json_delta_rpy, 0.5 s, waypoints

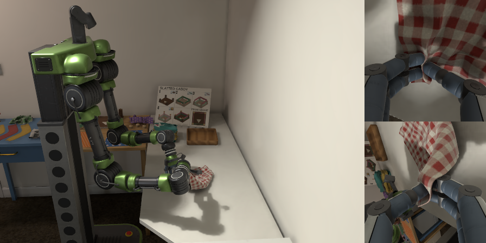R 505 -182 127, 14 75 -64, -12 -63 -77, 0, tips 0 -3 141, 12 5 144, -12 5 144. L 439 -55 13, -3 6 -100, 48 -88 -6, 0, tips 0 6 139, 12 -9 143, -12 -9 143. Base. Camera 426 -1431 914, 5 92 -38, 100 -5 0

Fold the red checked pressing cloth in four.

{"right": {"position": {"x": -0.1, "y": 0.0, "z": -0.1}, "thumb": {"thumb_x": 0.0, "thumb_y": 17.0, "thumb_z": -10.2}, "index": {"index_x": 0.0, "index_y": -14.1, "index_z": -7.9}, "middle": {"middle_x": 0.0, "middle_y": -14.3, "middle_z": -7.1}}, "left": {"position": {"x": 0.1, "y": -1.2, "z": -4.0}, "rotation": {"roll": 1.0, "pitch": 0.6, "yaw": 0.0}, "grip": 0.16, "thumb": {"thumb_x": 0.0, "thumb_y": 13.8, "thumb_z": 6.5}, "index": {"index_x": 0.0, "index_y": -8.3, "index_z": 3.5}, "middle": {"middle_x": 0.0, "middle_y": -9.2, "middle_z": 3.7}}}
